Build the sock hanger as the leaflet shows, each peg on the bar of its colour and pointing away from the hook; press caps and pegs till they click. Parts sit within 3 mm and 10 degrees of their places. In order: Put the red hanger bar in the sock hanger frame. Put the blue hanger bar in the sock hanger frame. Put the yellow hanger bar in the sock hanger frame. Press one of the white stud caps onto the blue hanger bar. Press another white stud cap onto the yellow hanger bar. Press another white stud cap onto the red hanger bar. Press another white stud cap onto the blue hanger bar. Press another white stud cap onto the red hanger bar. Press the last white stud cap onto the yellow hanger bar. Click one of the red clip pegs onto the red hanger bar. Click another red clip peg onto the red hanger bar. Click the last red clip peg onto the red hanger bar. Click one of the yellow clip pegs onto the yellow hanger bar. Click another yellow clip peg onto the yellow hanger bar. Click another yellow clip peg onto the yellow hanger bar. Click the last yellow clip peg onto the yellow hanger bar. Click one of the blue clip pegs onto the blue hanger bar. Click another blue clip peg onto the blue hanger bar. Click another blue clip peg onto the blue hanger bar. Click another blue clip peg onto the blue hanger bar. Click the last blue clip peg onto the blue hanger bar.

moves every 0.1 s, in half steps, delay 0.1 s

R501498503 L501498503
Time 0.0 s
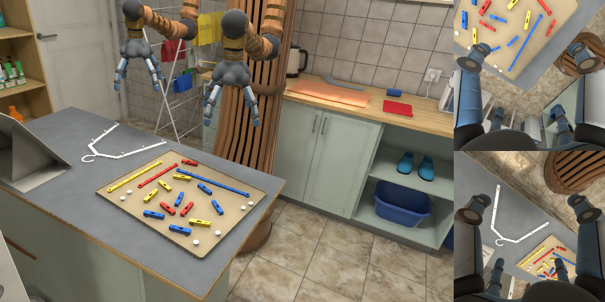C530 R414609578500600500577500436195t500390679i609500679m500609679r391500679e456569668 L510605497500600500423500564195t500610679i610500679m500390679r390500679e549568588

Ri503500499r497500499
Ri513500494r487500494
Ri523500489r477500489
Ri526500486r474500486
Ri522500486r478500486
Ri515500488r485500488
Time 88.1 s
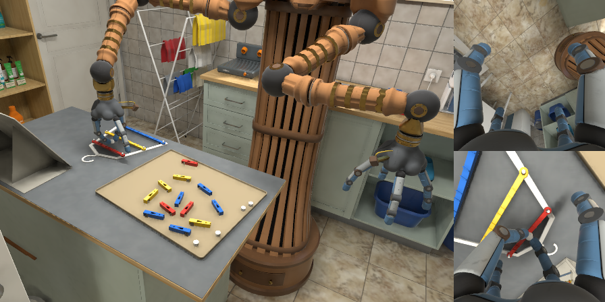C530 R390660540500600500433500426010t500485678i615500677m500515678r384500677e412526619 L627638433500600500405500533195t500610679i610500679m500390679r390500679e549575500

R448496609e518498570
R450498603500502500500e517504563
R457498588500502500500e517504553
R465498575e514508542
R475498555502502501500e508504524
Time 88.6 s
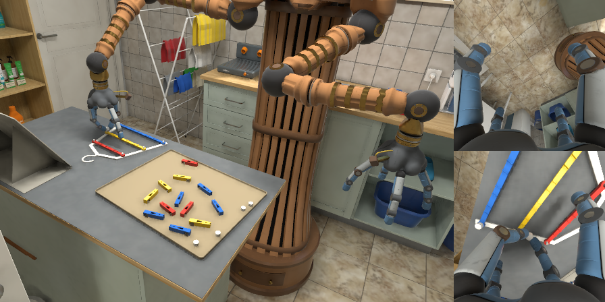C530 R376660568500600499431500427010t500485678i615500677m500515678r384500677e417525639 L627638433500600500405500533195t500610679i610500679m500390679r390500679e549576500

R484500537
R493504519
R499512509
R502514504
R502510501
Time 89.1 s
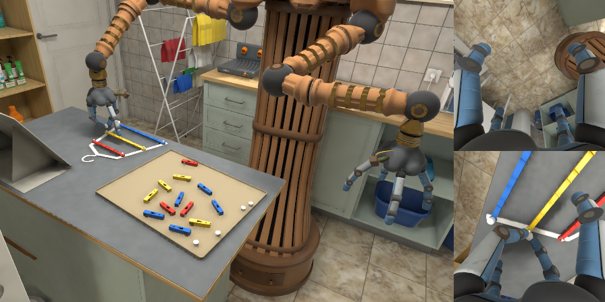C530 R373662575500600500431500428010t500485678i615500677m500515678r384500677e419527644 L627638433500600500405500533195t500610679i610500679m500390679r390500679e549576500

R502504501
hold
hold
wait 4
R504502500t500510495m500484491
R506506501t500511494m500483490
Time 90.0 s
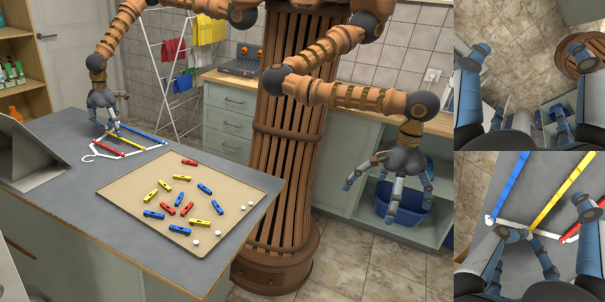C530 R372663575500600500431500428010t500485678i615500677m500515678r384500677e419528644 L627638433500600500405500533195t500610679i610500679m500390679r390500679e549576500

R504510500
R503510502
R503510502
R502508501
R503508499
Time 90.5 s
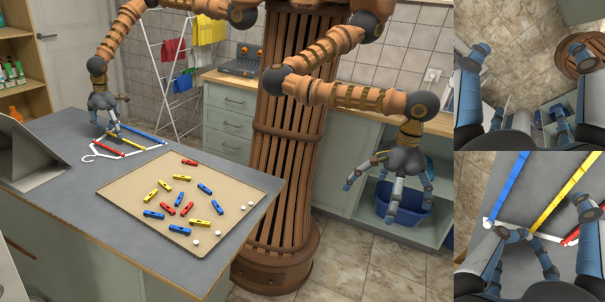C530 R373666575500600500431500428010t500485678i615500677m500515678r384500677e418530644 L627638433500600500405500533195t500610679i610500679m500390679r390500679e549576500

R503508499
R503508502
R503510502
hold
hold
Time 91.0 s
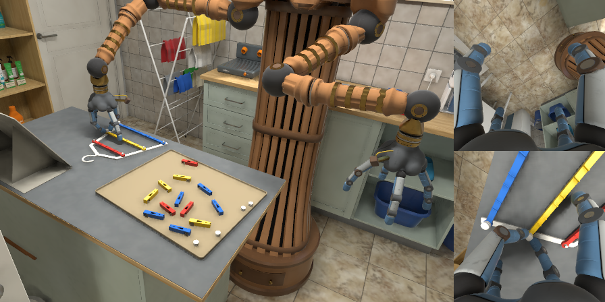C530 R373668575500600500431500428010t500485678i615500677m500514678r384500677e418532644 L627638433500600500405500533195t500610679i610500679m500390679r390500679e549576500

R502502501t500508496m500488494
R502500501t500503499m500496498
R504498500t500499500m500501500
R504496500m500501500
R502496501t500498499m500501499
R502490501m500502499e496496491
